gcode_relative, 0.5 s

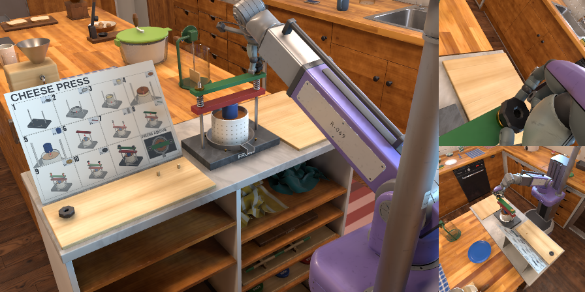R 646 -5 229, 0 1 -100, 58 -81 -1, 14, tips 17 23 105, 17 73 105, 7 32 74, -8 28 68, -17 30 58. Camera -384 698 698, 76 -42 -50, -50 -87 -3

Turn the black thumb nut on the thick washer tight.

G91 G1 X-0.1 Y0.3 Z0.1 A-0.4 B0.0 C-1.2 S17.5
M100 (thumb) -1.2 -6.0 2.2
M100 (index) -1.0 7.2 1.4
M100 (middle) 0.0 0.8 1.8
M100 (ring) 0.1 0.7 2.1
M100 (little) -0.7 -0.2 1.7
